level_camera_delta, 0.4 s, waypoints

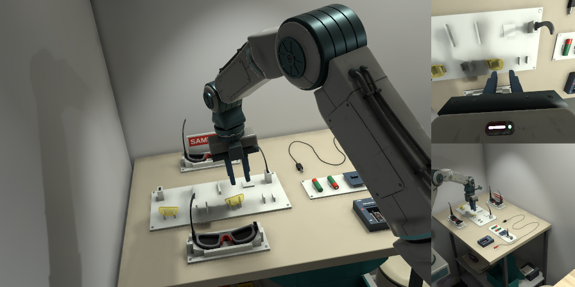R 1 526 807, 8 100 1, 99 -8 12, 26. Camera 621, -5 46 88, 99 11 0

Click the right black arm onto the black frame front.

R574512568502503478500
